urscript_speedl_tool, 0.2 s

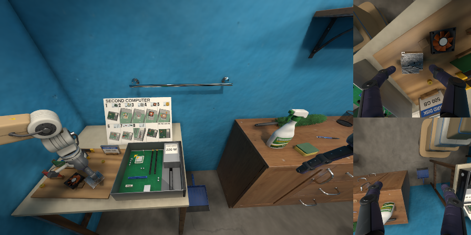R 393 285 150, 0 100 0, -99 0 11, 126, tips 0 -74 146, 0 74 147. L -401 540 275, 1 100 0, -86 0 50, 74, tips 0 46 146, 0 -44 147. Base. Camera 1394, 0 61 80, 100 0 0

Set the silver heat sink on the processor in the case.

speedl(in_tool([0.000, 0.000, 0.000, 0.00, 0.00, 0.00]), a=5) # right
rq_move(0) # right
set_thumb([0.000, 0.000, 0.000]) # right
set_index([0.000, 0.000, 0.000]) # right
speedl(in_tool([-0.008, -0.005, -0.002, 0.00, 0.00, 0.00]), a=5) # left
rq_move(106) # left
set_thumb([0.000, 0.000, 0.000]) # left
set_index([0.000, 0.000, 0.000]) # left
set_base([0.000, 0.000, 0.00])
